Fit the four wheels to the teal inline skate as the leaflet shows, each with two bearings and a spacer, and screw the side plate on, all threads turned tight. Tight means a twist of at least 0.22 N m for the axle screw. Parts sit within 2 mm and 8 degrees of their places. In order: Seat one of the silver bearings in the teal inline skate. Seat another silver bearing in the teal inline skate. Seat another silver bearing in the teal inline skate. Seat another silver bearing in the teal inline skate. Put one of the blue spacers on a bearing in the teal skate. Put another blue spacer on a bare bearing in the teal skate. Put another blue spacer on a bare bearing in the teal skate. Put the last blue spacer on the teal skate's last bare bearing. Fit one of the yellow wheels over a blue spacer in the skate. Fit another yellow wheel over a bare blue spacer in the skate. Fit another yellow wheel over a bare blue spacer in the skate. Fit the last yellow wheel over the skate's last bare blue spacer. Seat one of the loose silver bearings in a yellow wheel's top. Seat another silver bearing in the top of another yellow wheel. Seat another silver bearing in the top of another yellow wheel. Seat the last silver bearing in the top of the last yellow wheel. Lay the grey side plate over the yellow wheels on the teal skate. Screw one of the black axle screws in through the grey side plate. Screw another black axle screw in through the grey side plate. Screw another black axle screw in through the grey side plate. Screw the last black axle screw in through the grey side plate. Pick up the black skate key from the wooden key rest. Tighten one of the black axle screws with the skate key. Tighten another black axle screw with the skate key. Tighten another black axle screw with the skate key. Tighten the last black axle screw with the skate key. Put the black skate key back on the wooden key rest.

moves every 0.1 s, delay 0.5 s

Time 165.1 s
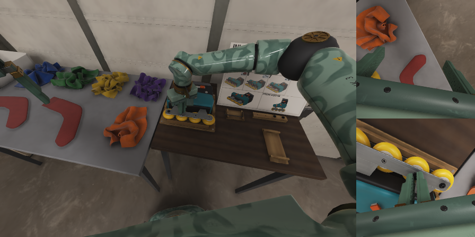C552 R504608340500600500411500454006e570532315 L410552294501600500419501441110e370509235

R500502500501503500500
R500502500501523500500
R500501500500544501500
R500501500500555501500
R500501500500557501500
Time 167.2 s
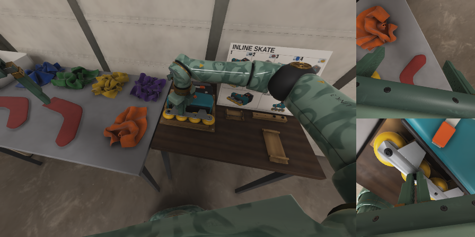C552 R504610341500600500576500565006e572547314 L410552294501600500419501441110e370510236

R500502499500557500500e499510498
R500502499500558500500e499504499
R500502499500557501500e500501500
R500502499501557501500
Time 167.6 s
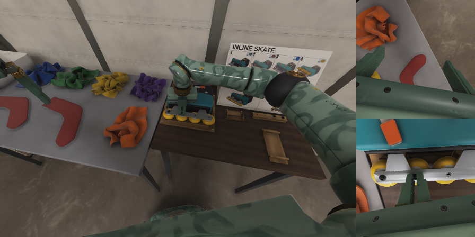C552 R504610341500600501599500488006e572552313 L410552294501600500419501441110e370510236

R500502499500557500500e500503499
R500502499500557500500
R500502499500557500500
R500502499500553501500
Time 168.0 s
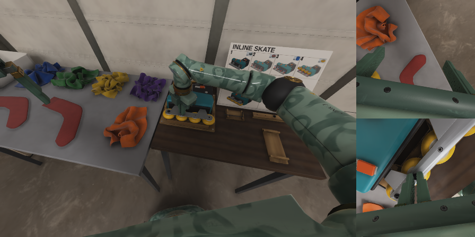C552 R505610341500600500558500419006e572555312 L410552294501600500419501441110e370510236

R500502499500535501500
R500502499500514500500
hold
hold
